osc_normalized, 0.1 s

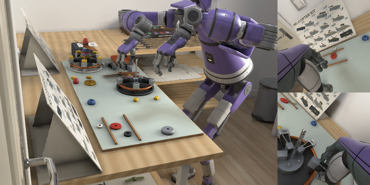R 500 -134 95, -1 1 -100, 100 -1 -1, 20, tips 15 30 124, 24 65 125, 5 65 125, -10 42 56. L 582 220 214, 0 0 -100, -100 0 0, 40, tips 15 -19 124, 24 -74 125, 6 -74 125, -10 -40 66. Base. Camera 1420 1081 675, -58 -70 -43, -79 62 6

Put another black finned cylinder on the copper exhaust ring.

[0.011, 0.034, -0.039, 0.000, 0.000, 0.000, 0.90, 0.000, 0.000, 0.000, 0.000, 0.000, 0.000, 0.000, 0.000, 0.000, 0.000, 0.000, 0.000, 0.000, 0.000, 0.000, 0.000, 0.000, 0.000, 0.16, 0.000, 0.000, 0.000, 0.000, 0.000, 0.000, 0.000, 0.000, 0.000, 0.000, 0.000, 0.000, 0.000, 0.000, 0.000]
